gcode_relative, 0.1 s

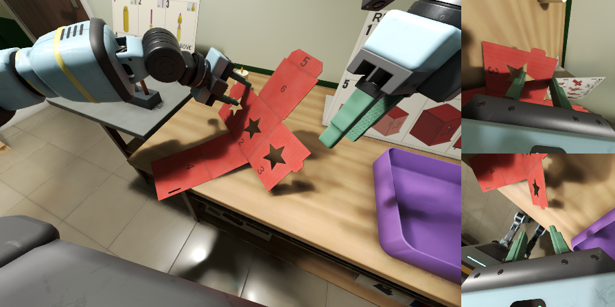R 434 -88 984, -11 21 -97, 63 -74 -23, 45. L 648 98 893, 53 -61 -58, 35 -46 81, 48. Base. Head 14 51. Camera 234 19 1146, 61 16 -77, 25 -97 0

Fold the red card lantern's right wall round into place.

T1 G91 G1 X5.1 Y7.1 Z-6.5
T2 G91 G1 X-4.5 Y4.3 Z3.0 A-2.8 B-2.3 C-0.1 S38.6
